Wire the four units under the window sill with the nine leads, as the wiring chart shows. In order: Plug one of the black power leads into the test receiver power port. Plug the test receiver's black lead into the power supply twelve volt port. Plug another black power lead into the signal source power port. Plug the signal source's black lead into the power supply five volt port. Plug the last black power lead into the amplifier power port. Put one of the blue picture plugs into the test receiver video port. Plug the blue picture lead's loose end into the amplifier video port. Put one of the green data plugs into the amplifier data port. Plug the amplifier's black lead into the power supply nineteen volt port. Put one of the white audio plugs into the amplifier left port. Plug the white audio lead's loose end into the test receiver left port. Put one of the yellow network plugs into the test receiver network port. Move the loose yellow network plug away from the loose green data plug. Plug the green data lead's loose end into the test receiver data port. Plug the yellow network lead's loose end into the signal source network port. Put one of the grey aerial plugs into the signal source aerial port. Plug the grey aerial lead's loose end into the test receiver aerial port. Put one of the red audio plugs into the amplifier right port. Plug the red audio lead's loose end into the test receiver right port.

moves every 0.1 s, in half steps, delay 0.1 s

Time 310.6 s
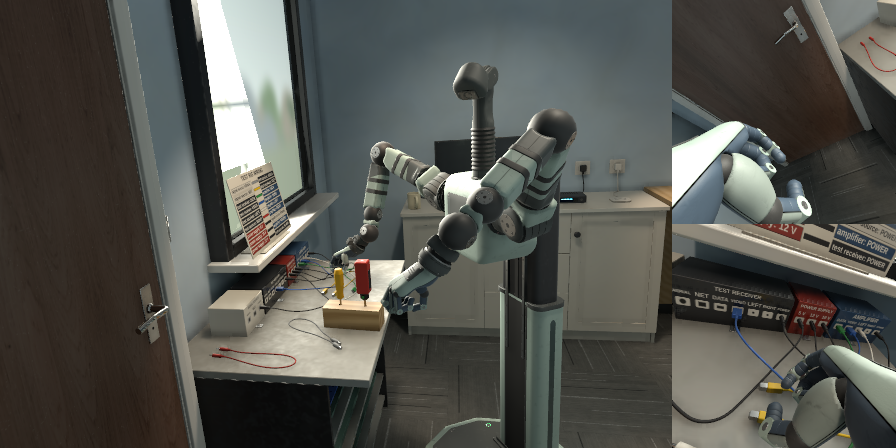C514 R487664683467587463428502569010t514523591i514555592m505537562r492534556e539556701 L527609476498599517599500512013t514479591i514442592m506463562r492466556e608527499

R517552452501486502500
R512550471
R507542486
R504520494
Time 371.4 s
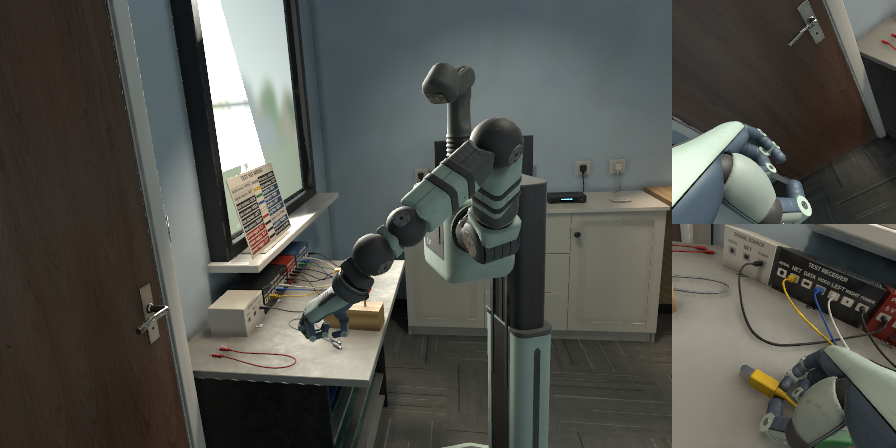C514 R496686679491587451402500518003t515527591i516550592m505537563r492534556e578601688 L487609455500599517600500499013t514479591i514442592m506463562r492466556e570527466

Rt499502500i500495500
Rt499499499i500499499
Rt500503498i501496498m500500499r500500499
Rt500506497i501494496m500500497r500500497
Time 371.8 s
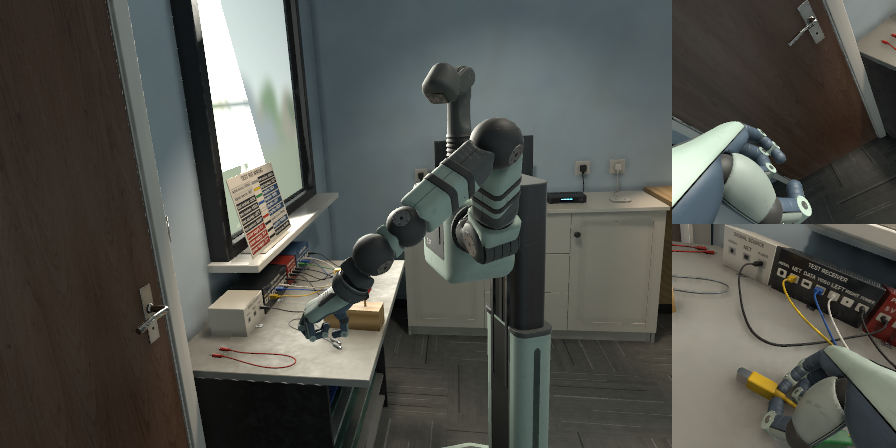C514 R496686679491587451402500518000t515528591i515546592m505537563r492534556e578601688 L487609455500599517600500499013t514479591i514442592m506463562r492466556e570527466

Ri501493497
Rt501504498i501496498m500500497
Rt500502499i500498499m500500497r500500498
Rr500500498
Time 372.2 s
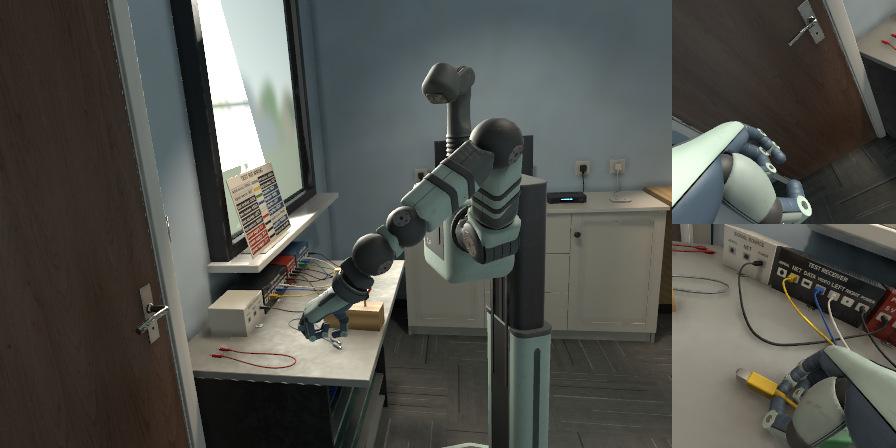C514 R496686679491587451402500518000t515529590i516544591m505537559r492534553e578601688 L487609455500599517600500499013t514479591i514442592m506463562r492466556e570527466

Rm500500498
Rr500501499
hold
hold
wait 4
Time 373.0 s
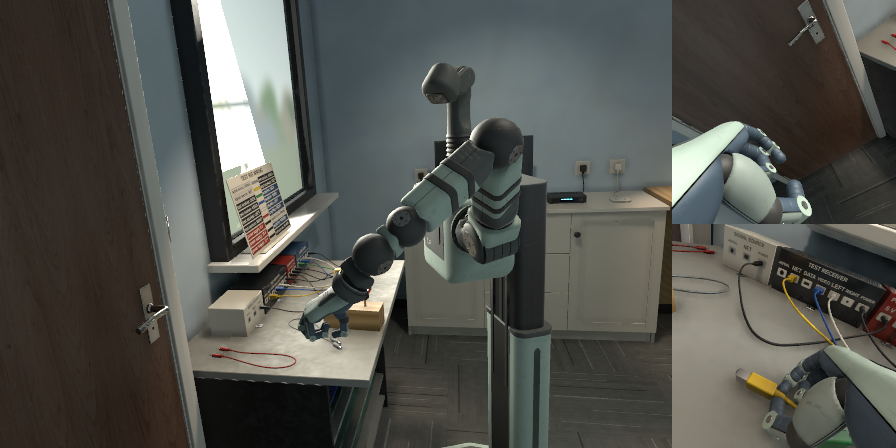C514 R496686679491587451402500518000t514529590i516544591m506537557r492535551e578601688 L487609455500599517600500499013t514479591i514442592m506463562r492466556e570527466

R502488499e507504497
R501478497500502496500e512496497
R498476490500512483500e498480505
R495480483497522467500e480474510
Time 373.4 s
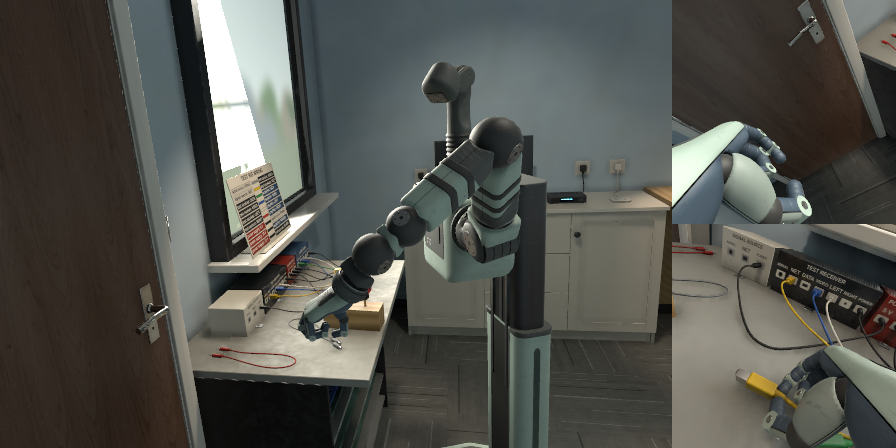C514 R496683679494587451403505522000t514529590i516544591m506537557r492535551e579599688 L487609455500599517600500499013t514479591i514442592m506463562r492466556e570527466

R491480478497530456500
R491478478499532449500t501503499i501497499r500500499
R493480477498532447500t501504499m500500499
R493482477498534447500i501496498r500501498
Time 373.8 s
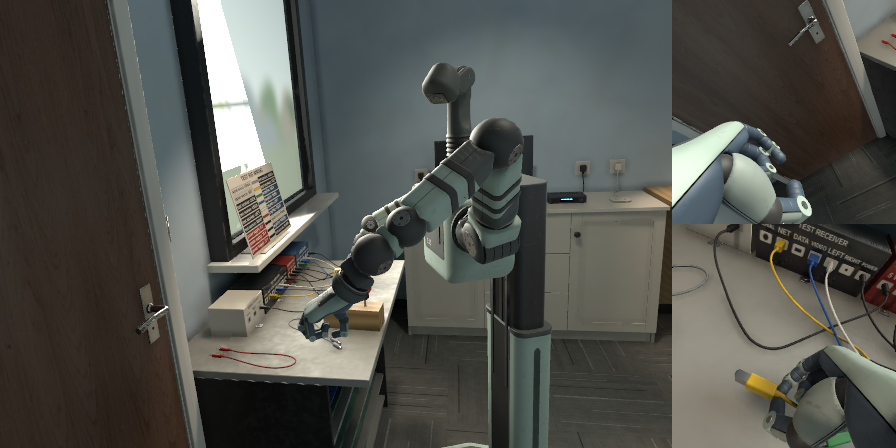C514 R495679674512585449416536540000t514529590i516544591m505537557r492535550e572595690 L487609455500599517600500499013t514479591i514442592m506463562r492466556e570527466

R492486475498534447500t501505498i501495498m500500498
R492490475498534447500t501506497i501494497m500500498r500501498
R493496477498534447500
R494500479498534447500t501506498i500495497m500501498r500500498
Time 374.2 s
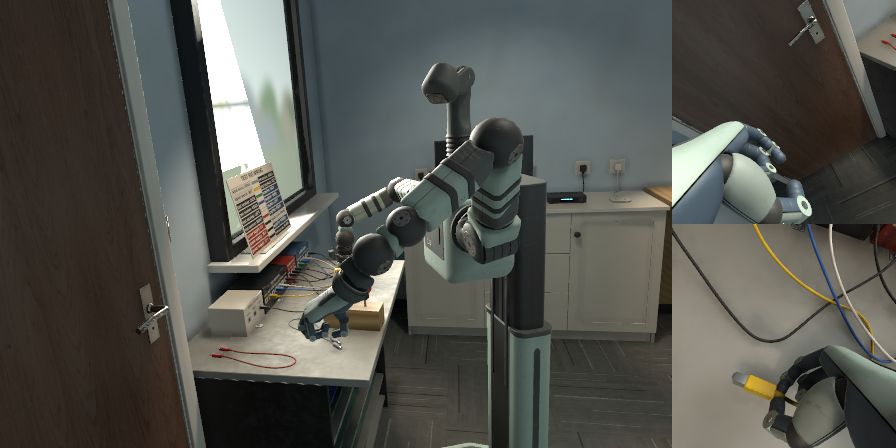C514 R493676668532574440455567559000t514529590i518543592m506537554r492536548e545587689 L487609455500599517600500499013t514479591i514442592m506463562r492466556e570527466

R496502478498534447500t501505498i499496498
R496502478499532449500t501503499i499498499m500501500r499500500
R496504480500526457500i500497499m500500502r500500502
R496506484500520468500r500499503
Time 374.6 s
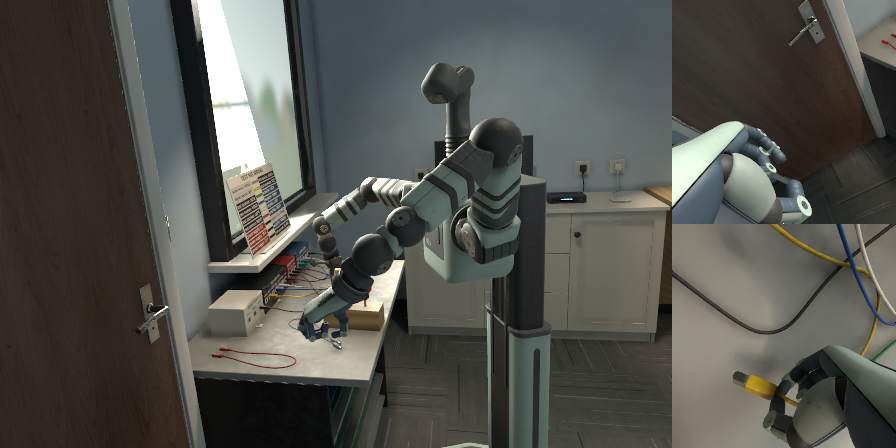C514 R492676664541560431494577563000t514529590i516544592m506538554r491536547e526585681 L487609455500599517600500499013t514479591i514442592m506463562r492466556e570527466

R501510493499512481500m500499502e457506463
R503514497i500497498
R502510499499502498500t501501499i500501499m500499503r500500502
Rt500497500i499507500m500500505r500499504
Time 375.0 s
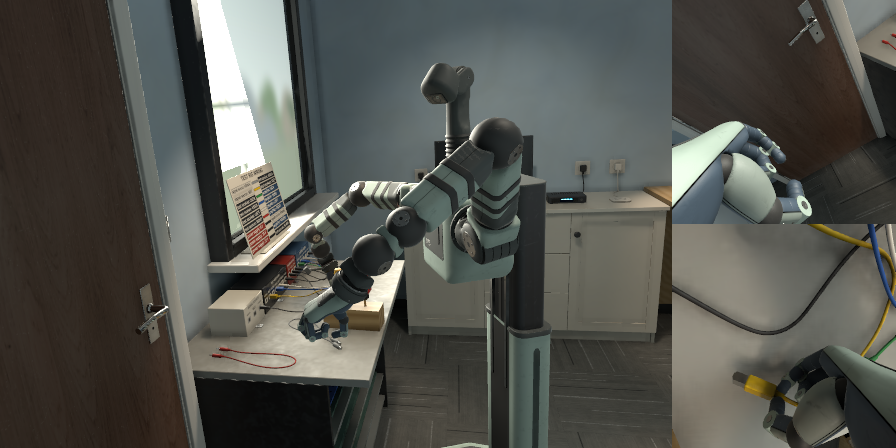C514 R492679662543554428508577563000t514529591i516544592m506537556r492535550e516586674 L487609455500599517600500499013t514479591i514442592m506463562r492466556e570527466

Rt500493501i498511500m500500505r500499505
Rt500493501i498511499m500500504
Rt500496500i499506500
Rr500500501
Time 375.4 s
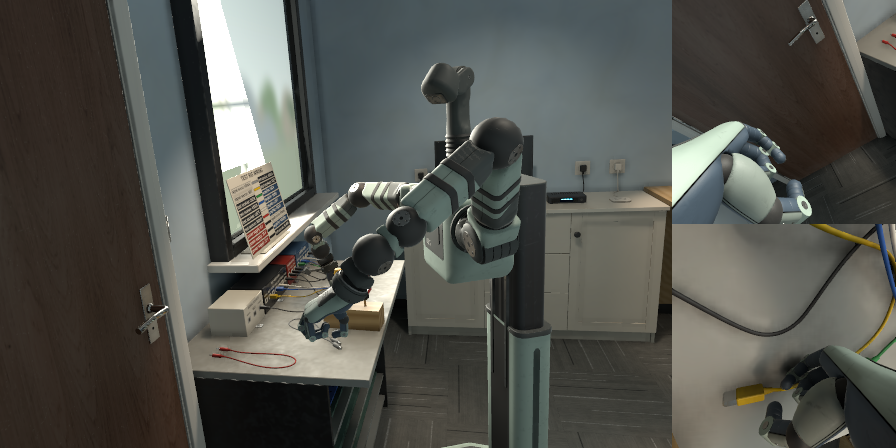C514 R492679662543554427509577563010t514523591i514555591m506536561r492534555e515587673 L487609455500599517600500499013t514479591i514442592m506463562r492466556e570527466

hold
hold
R502496499
R502494499
hold
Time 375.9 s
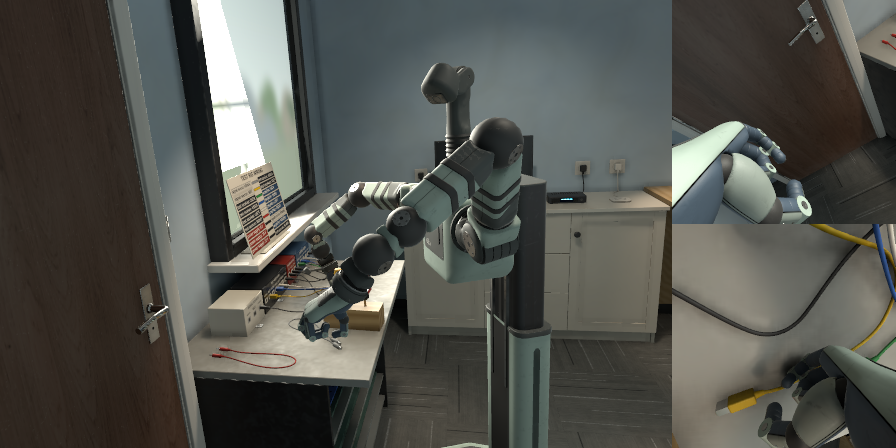C514 R492679662543554427509577563011t514523591i514556592m506536562r492534555e515587673 L487609455500599517600500499013t514479591i514442592m506463562r492466556e570527466

R503496501501500502500
R496490506502498506500
R491484510504496511500
R496480506508492525500
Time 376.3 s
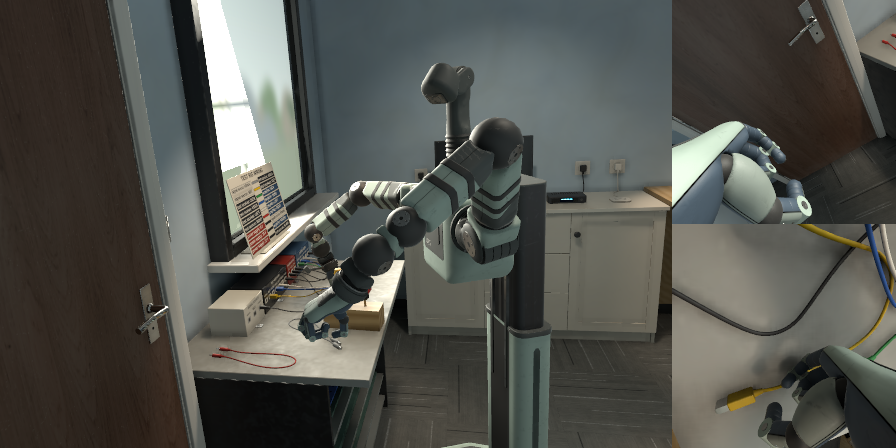C514 R491678663542555428507577563011t514523591i514556592m506536562r492534555e516586674 L487609455500599517600500499013t514479591i514442592m506463562r492466556e570527466

R502478499511488539500
R506478498514486546500
R507480497515486548500
R506486498516484550500
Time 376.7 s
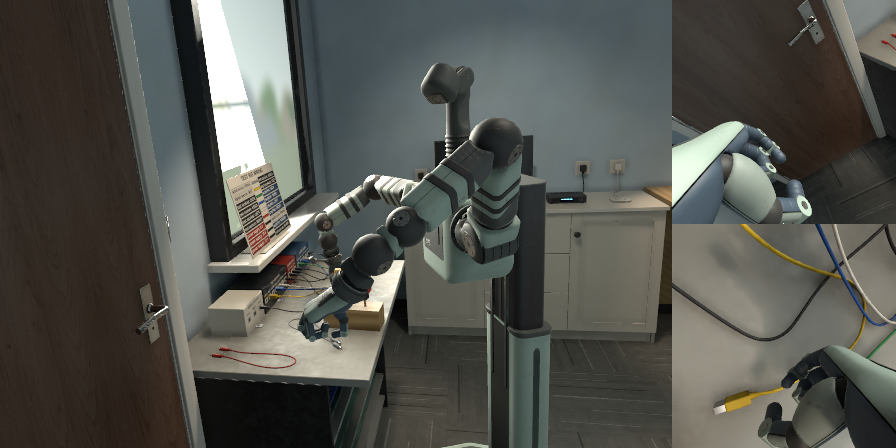C514 R490674664532570437483570569011t514523591i514556592m506536562r492534555e532583684 L487609455500599517600500499013t514479591i514442592m506463562r492466556e570527466

R507494501516484552500i500499500
R509504505517482558500t500503499i500497499r500500499
R512510508517482560500t500501500i500499500r499500500e637552503
R514514509518482562500r500500501
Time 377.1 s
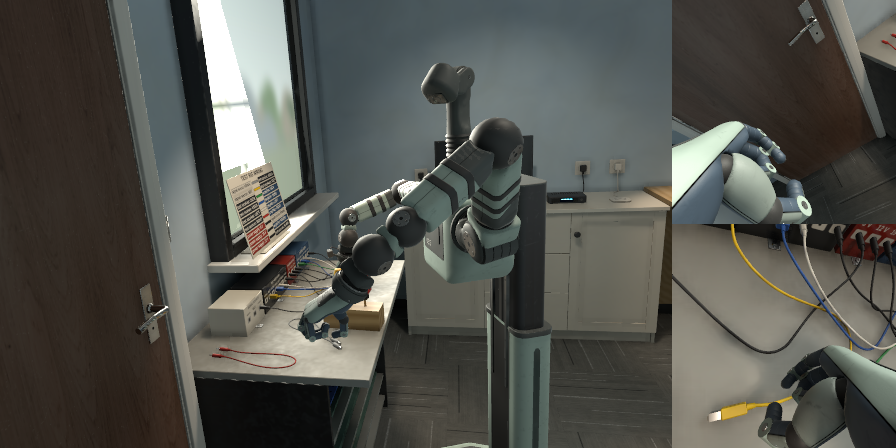C514 R491674665507586449449547572010t514523590i514555592m506536562r492534555e558593691 L487609455500599517600500499013t514479591i514442592m506463562r492466556e570527466

R514514509520482561500r500500501
R514512509518484551500
R511510511514488540500
R505508507507494523500
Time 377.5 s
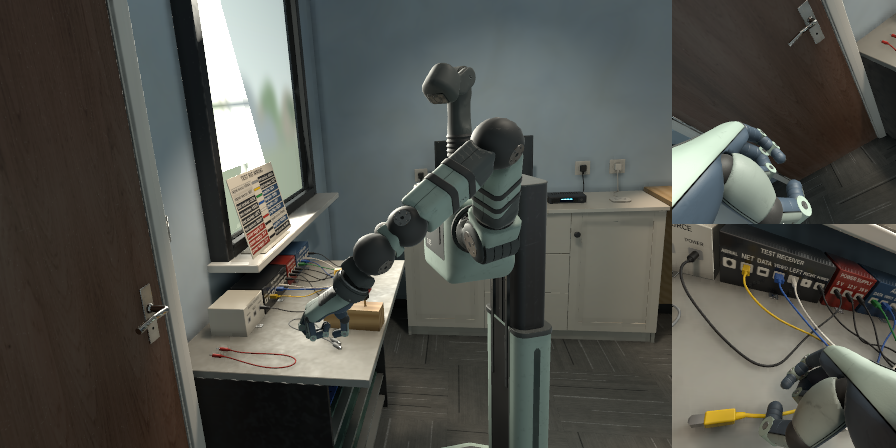C514 R492676667475588460427510568009t514524591i514555592m506536562r491534556e586603685 L488609455500599517600500499013t514479591i514442592m506463562r492466556e570527466

hold
hold
hold
hold
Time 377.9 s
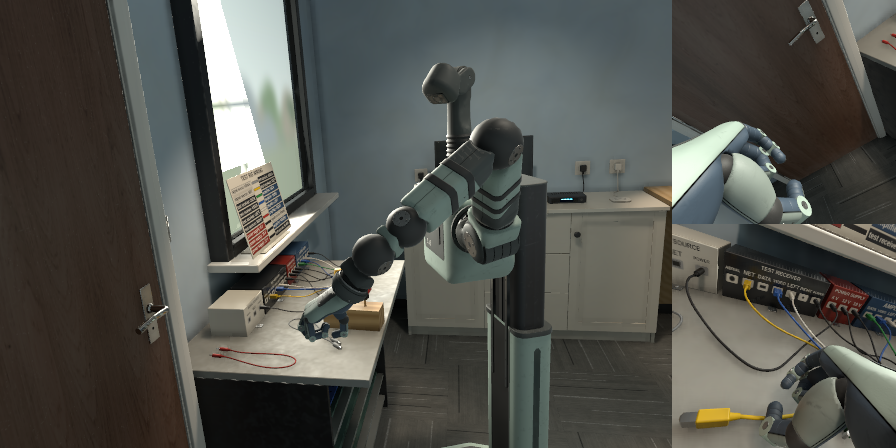C514 R492677668467587462425500566009t514524591i514555592m506536562r491534556e591606683 L487609455500599517600500499013t514479591i514442592m506463562r492466556e570527466

hold
R494480513501494502500
R484462526501484502500e493478509
R481452544501468502500
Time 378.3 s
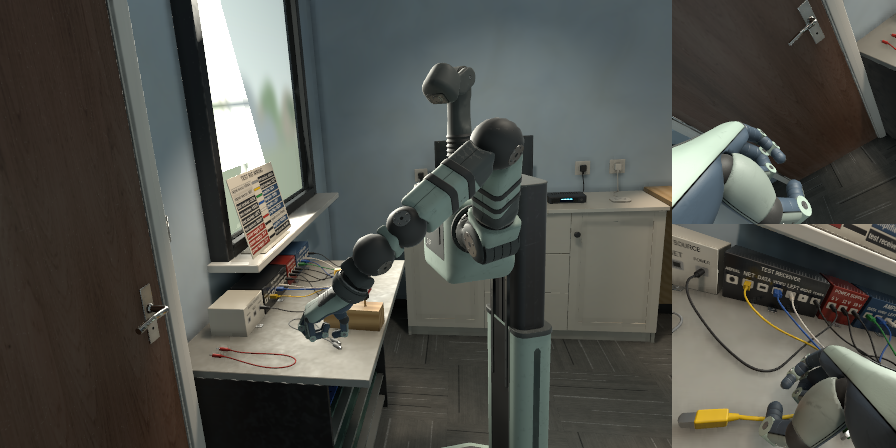C514 R491675669468586462422499563009t514524591i514555592m506536562r491534556e590604684 L487609455500599517600500499013t514479591i514442592m506463562r492466556e570527466

R483450561503452501500
R494464567503440503500
R508484568501434504500
R519504563500434504500
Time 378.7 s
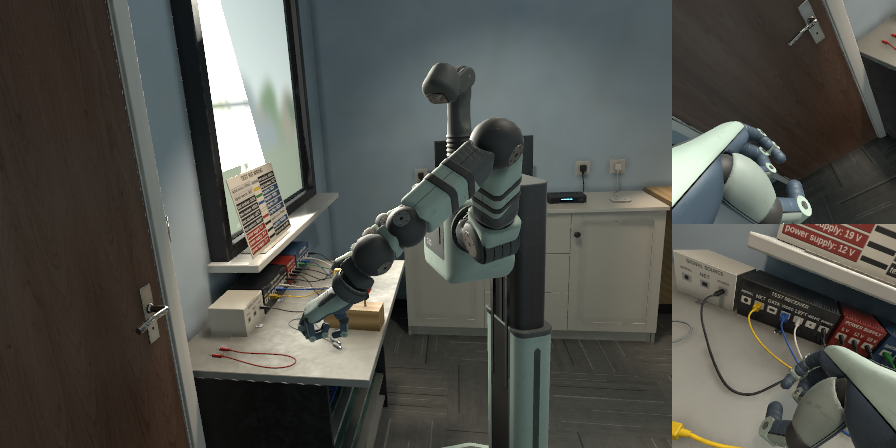C514 R489666682483587454405497530009t514524591i514555592m506536562r491534556e582595688 L487609455500599517600500499013t514479591i514442592m506463562r492466556e570527466

R526518561498436505500
R530530555498446505500
R533536549500456504500
R530534542501470502500
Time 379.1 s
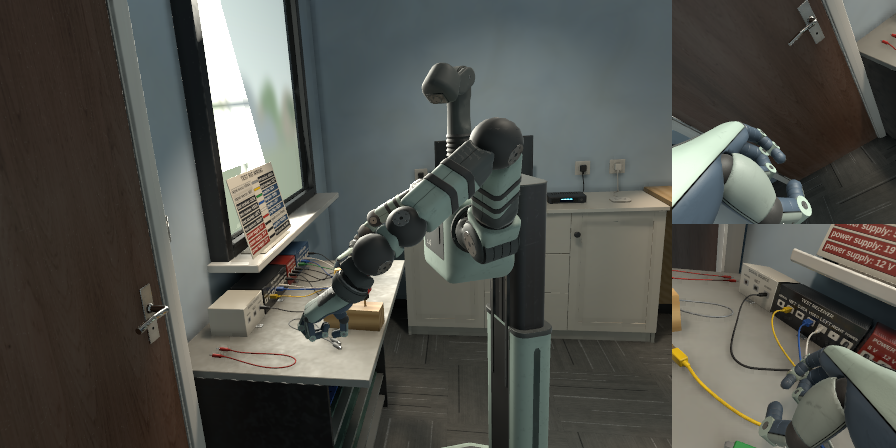C514 R495670694500586449401494489009t514524591i514555592m506536562r491534556e568592691 L487609455500599517600500499013t514479591i514442592m506463562r492466556e570527466

R522532532500486500500
R514522520500496500500
hold
hold
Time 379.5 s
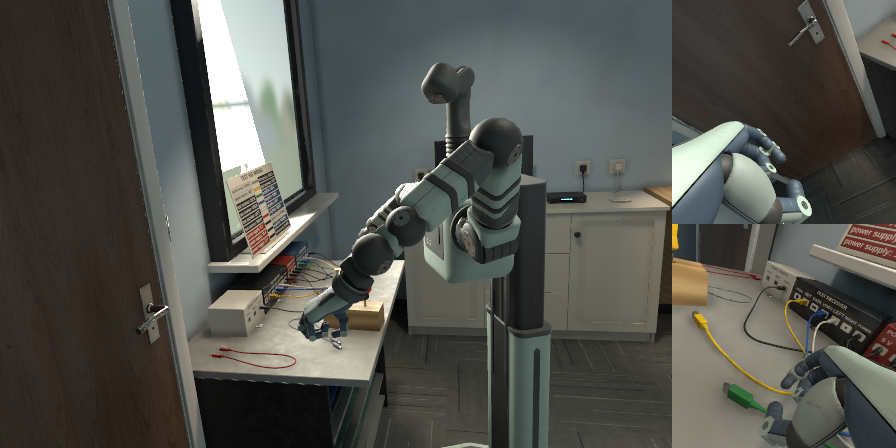C514 R499677702506586450403492475009t514524591i514555592m506536562r491534556e558595690 L487609455500599517600500499013t514479591i514442592m506463562r492466556e570527466

R504500499
hold
R503500497
R506508487
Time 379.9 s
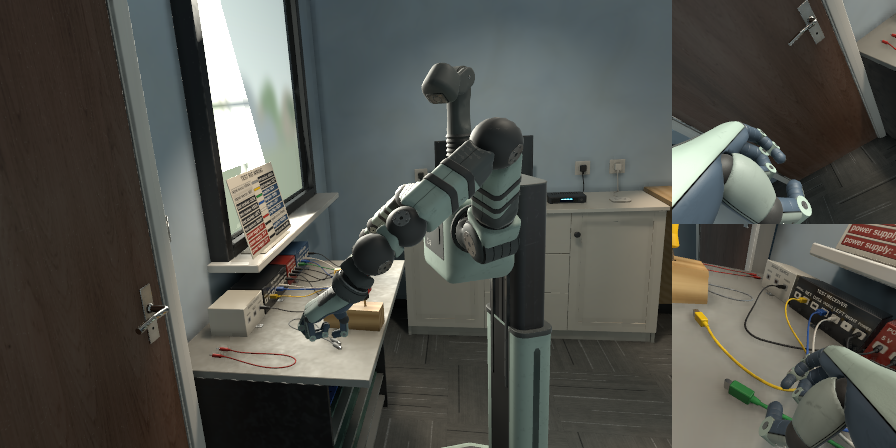C514 R499678701506586450403493475009t514524591i514555592m506536562r491534556e558595690 L487609455500599517600500499013t514479591i514442592m506463562r492466556e570527466

R509514479502498499500
R508516482
R505514485
R503514490
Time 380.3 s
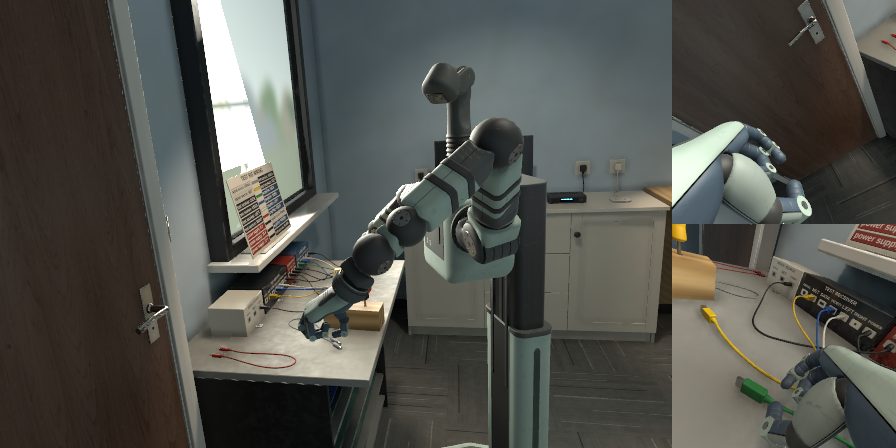C514 R501681698507587451404493475009t514524591i514555592m506536562r491534556e559596690 L487609455500599517600500499013t514479591i514442592m506463562r492466556e570527466

R504516494
R502514495
R502512495
R503508497
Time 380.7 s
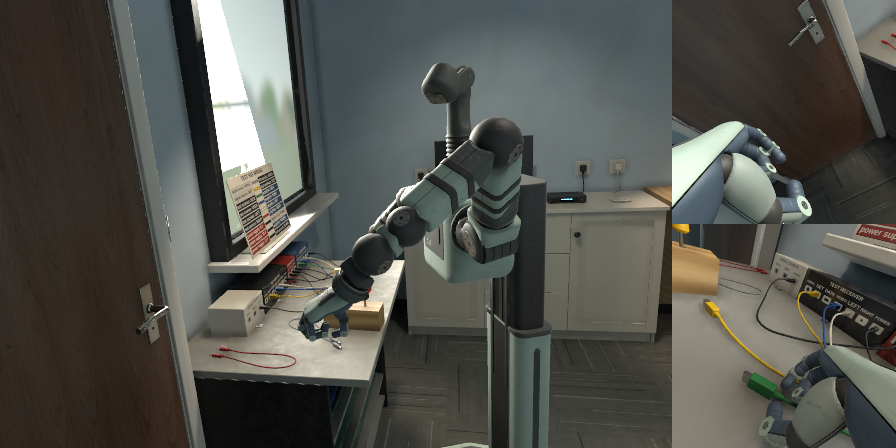C514 R501685697507587450404493475009t514524591i514555592m506536562r491534556e558598690 L487609455500599517600500499013t514479591i514442592m506463562r492466556e570527466

hold
hold
Rt500502500i500497500
Rt501505500i501495500
Ri501495500
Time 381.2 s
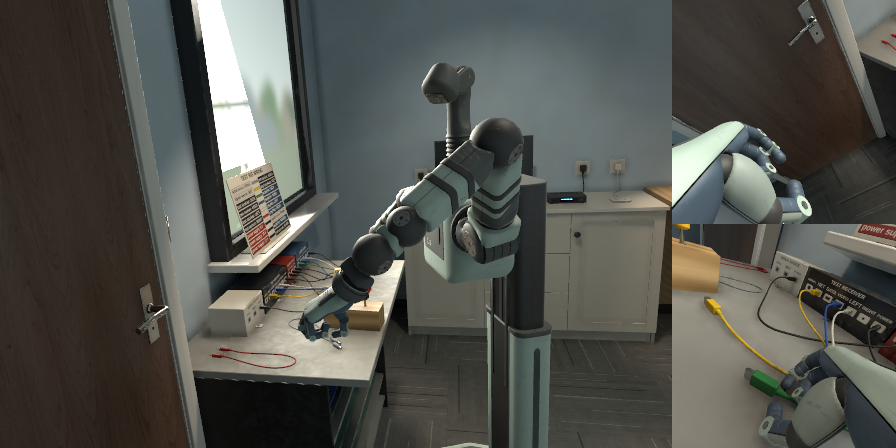C514 R501685697507587451404493475008t514525591i515554592m506536562r491534556e558599690 L487609455500599517600500499013t514479591i514442592m506463562r492466556e570527466

Rt500503500i501494500
Ri501495500
Rt500501500i501495500
Rt500502500i500495499
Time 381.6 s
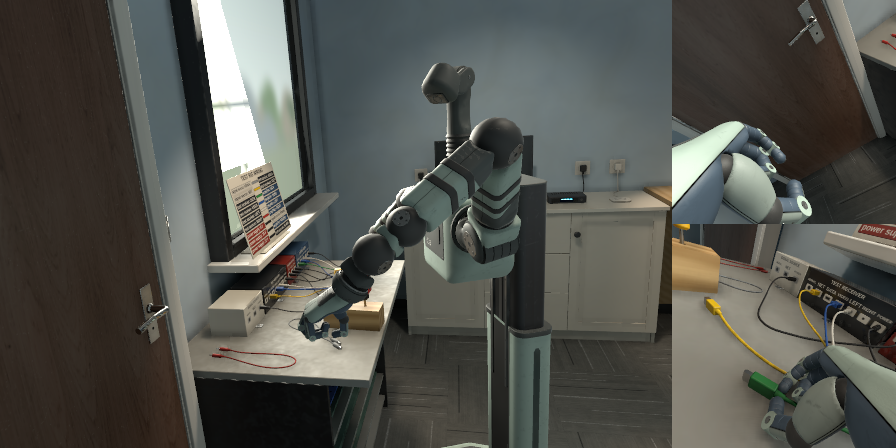C514 R501685697507587451404493475000t515529591i516547592m506536562r491534556e558599690 L487609455500599517600500499013t514479591i514442592m506463562r492466556e570527466

Rt500504500i500499500
Rt500501499i500498498r500500499
Rt501504497i501495497m500500498r500500498
Rt501505497i501493496m500500497r500500497
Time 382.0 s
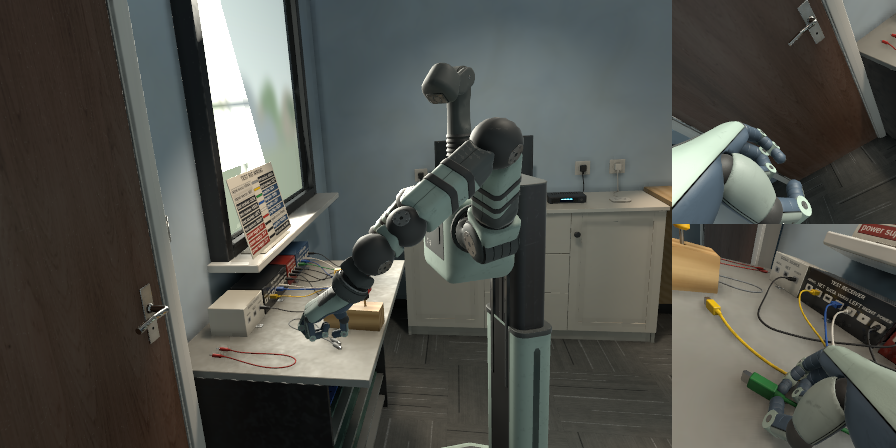C514 R501685697507587451404493475000t514529591i516546592m506536562r491534555e558599690 L487609455500599517600500499013t514479591i514442592m506463562r492466556e570527466

Rt501505497i501494497
Rt500506497i501494497m500500497r500500498
Rm500500497r500500498
Rt500504498i501496498r500500498
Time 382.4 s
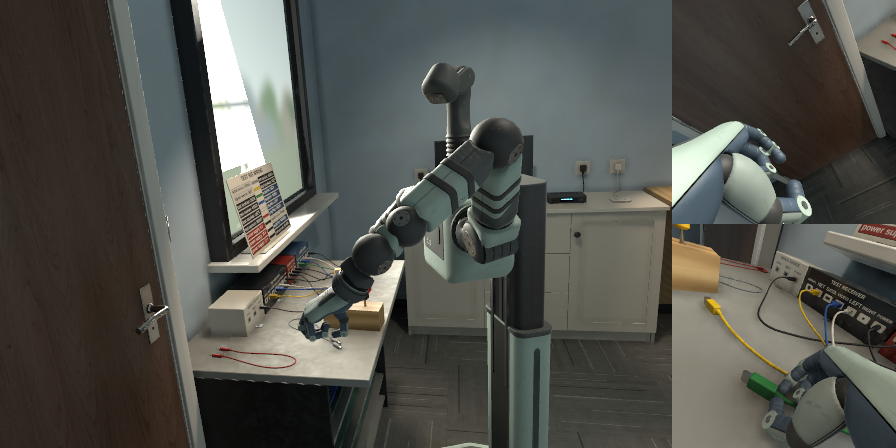C514 R501685697507587451404493475000t514529591i516545592m506536558r491534552e558599690 L487609455500599517600500499013t514479591i514442592m506463562r492466556e570527466

Rt501503498i501497498m500500498r500500498
Rr500501498
hold
Rm500500501r500501500
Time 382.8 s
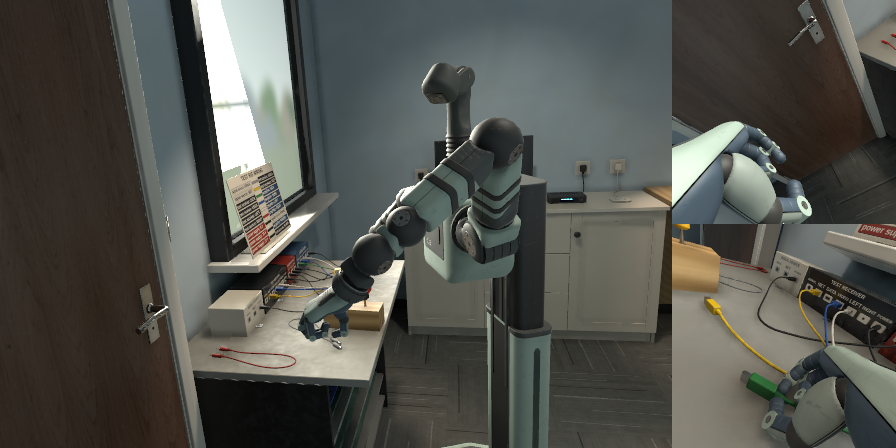C514 R501685697507587451404493475000t515528590i516545592m506536556r491534550e558599690 L487609455500599517600500499013t514479591i514442592m506463562r492466556e570527466

hold
hold
hold
R502488499
R502478499501500497500
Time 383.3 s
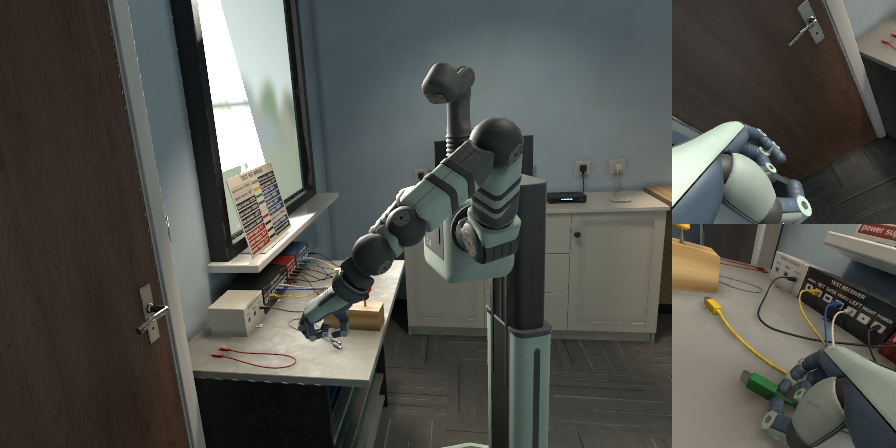C514 R501685697507587450404493475000t515528590i516545592m506536557r491535550e558599690 L487609455500599517600500499013t514479591i514442592m506463562r492466556e570527466

R504480499508502493500
R503484497512504487500
R503486497515504483500t500504499
R501484497520502481500i500496498m500500499e510482503
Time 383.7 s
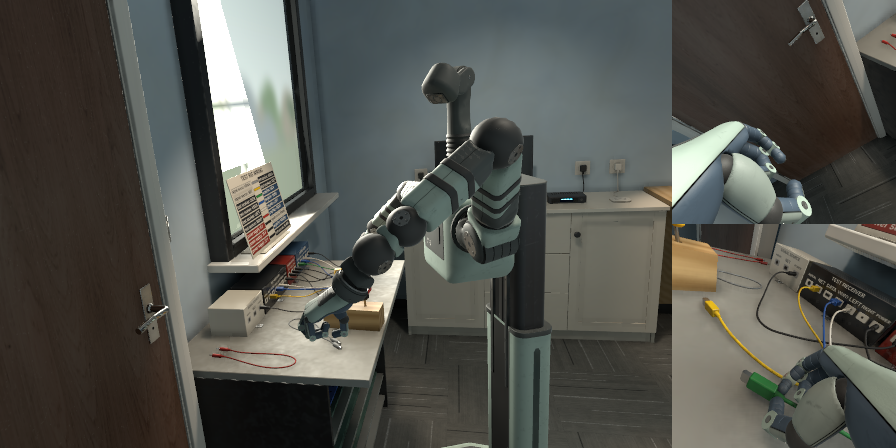C514 R501681697514589457403504477000t515528590i516545592m506536557r491535550e560591691 L487609455500599517600500499013t514479591i514442592m506463562r492466556e570527466

R504480499529506469500t500505498r500500499e511486500
R506478498537508459500i501495498m500501498r500500498
R507482497540506456500t501506497i501494497
R505490496543506457500m500500498r500501498
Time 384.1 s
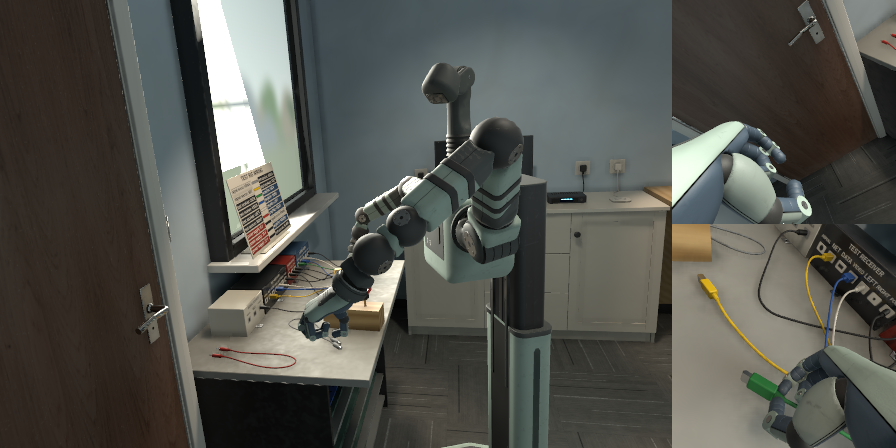C514 R503678697534591476406531485000t514529591i516545592m506537555r491535549e561588691 L487609455500599517600500499013t514479591i514442592m506463562r492466556e570527466

R504500499543508457500m500500498
R504506499540510460500
R502510499532508468500t501506498i501494497m500501499
R502512499523504476500
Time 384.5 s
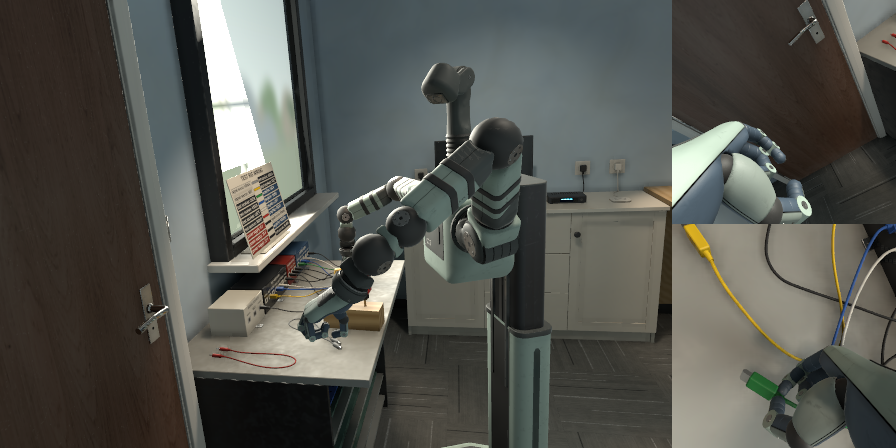C514 R505678698562578501422562506000t515530590i516544592m506537553r491536548e546588689 L487609455500599517600500499013t514479591i514442592m506463562r492466556e570527466

R504514499512502487500
R504514499i501495497
Rt500502498i500500498m500499502r500499502
R502502499500500500500t500496500i499508499m500497505r500498505
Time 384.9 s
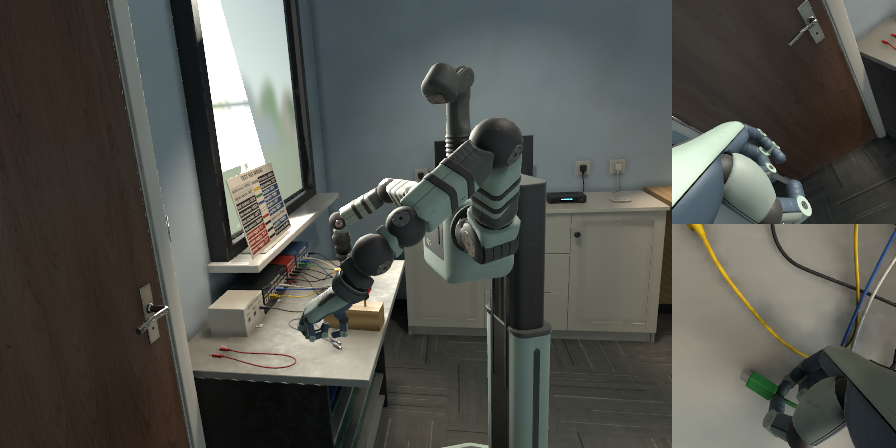C514 R505681698567574505426567510000t515530591i516544592m506538553r491536548e542588688 L487609455500599517600500499013t514479591i514442592m506463562r492466556e570527466

Rt500493501i499512500m499499508r500499505
Rt500492501i499511500r500499505
R502498499t500495500m500501505r500499504
Ri500502500
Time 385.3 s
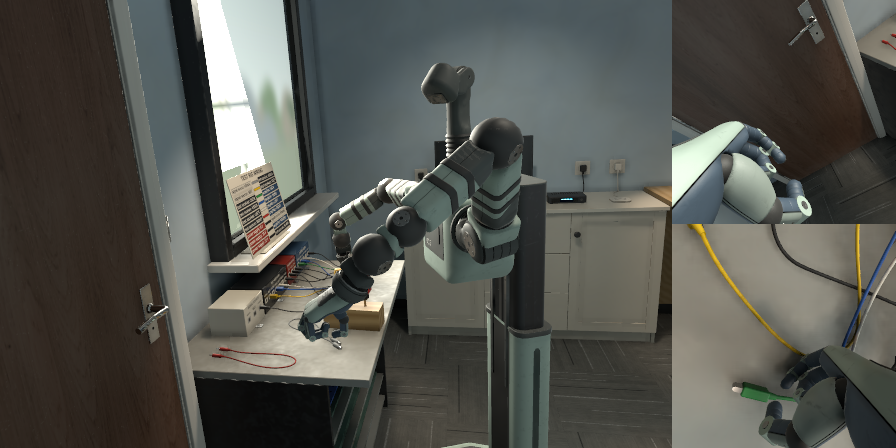C514 R505681698567574505426567510010t514523591i515556591m505536561r491534554e541588688 L487609455500599517600500499013t514479591i514442592m506463562r492466556e570527466

Rm500500501r500500501
R502498499
R502496499
hold
R502496499
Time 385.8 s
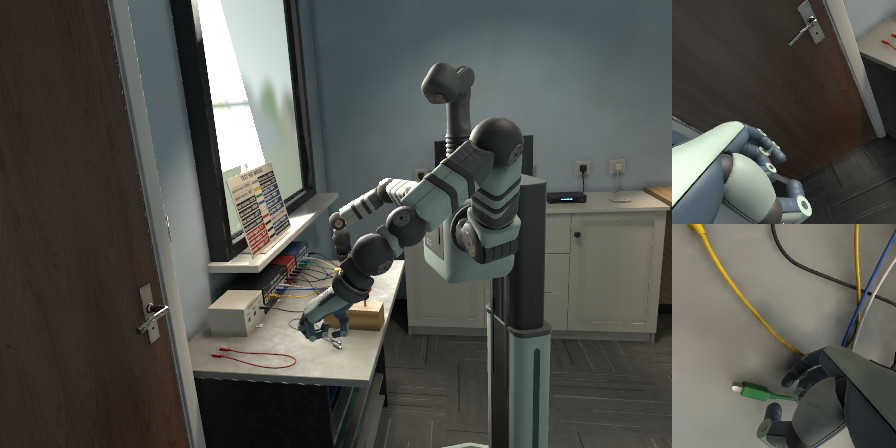C514 R505681698567574505426567510012t514522590i515557591m505536562r491534555e541588688 L487609455500599517600500499013t514479591i514442592m506463562r492466556e570527466

R499494498
R492488497499500503500
R488482496492498507500
R495478498481496518500
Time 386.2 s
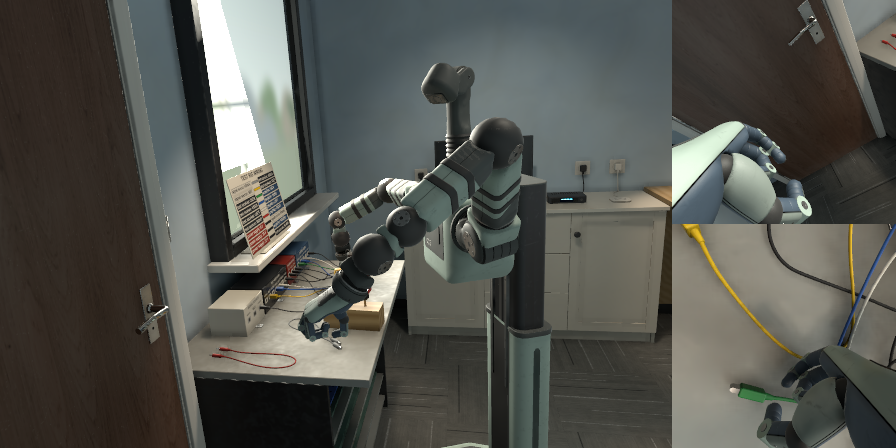C514 R504679697566575504425566509012t514522590i515557591m505536562r491534555e542588688 L487609455500599517600500499013t514479591i514442592m506463562r492466556e570527466

R503478501472494526500
R508478503467492530500
R507482506465490531500t500502500i500498500
R504494509462490535500t500502499i500498499
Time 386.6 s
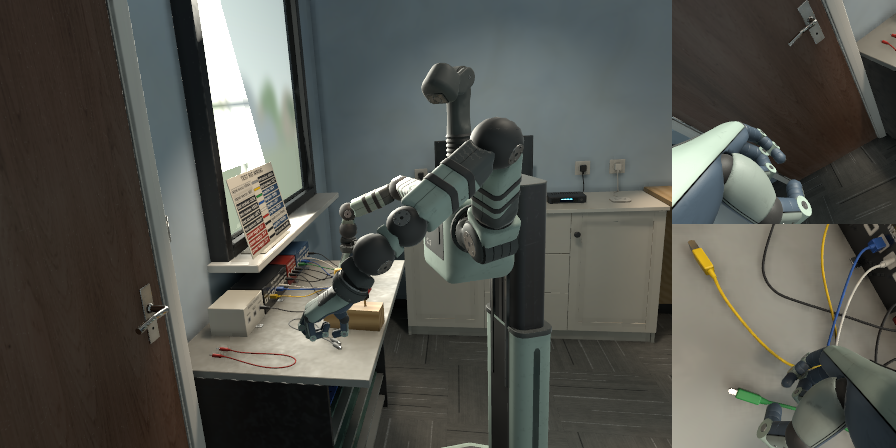C514 R503675697550586490413550492012t514522590i515557591m505536562r491534555e553587690 L487609455500599517600500499013t514479591i514442592m506463562r492466556e570527466

R501504513459490538500t499500500i499500500
R500508517455490539500t499500500i500499500
R501510519459492538500t500502499i500497499m500500499r500500499
R501506513473492528500t501505498i501494498m500500497r500500497
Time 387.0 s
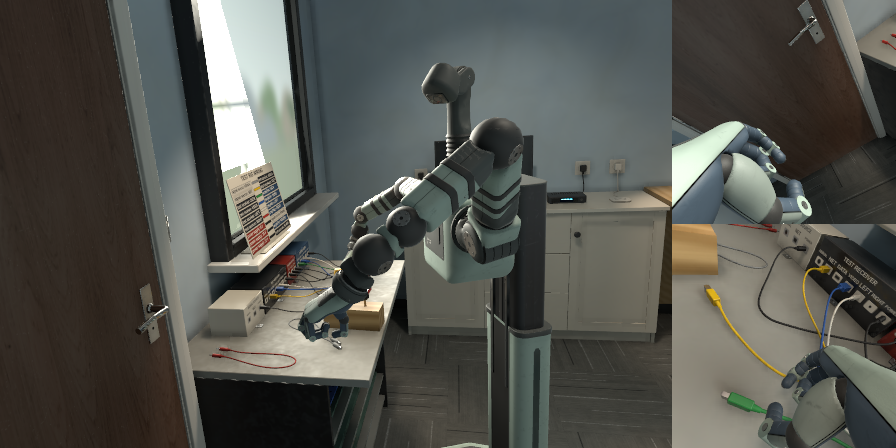C514 R502677701523589462405514473009t514524590i515555591m505536562r491534555e556590691 L487609455500599517600500499013t514479591i514442592m506463562r492466556e570527466

R503502507480494519500t501500500i500501500m500500501r500500501
R501500504484496515500t500499501i499502501m500500501r500500501
Rr500500502
R504498499t500499501i500501501
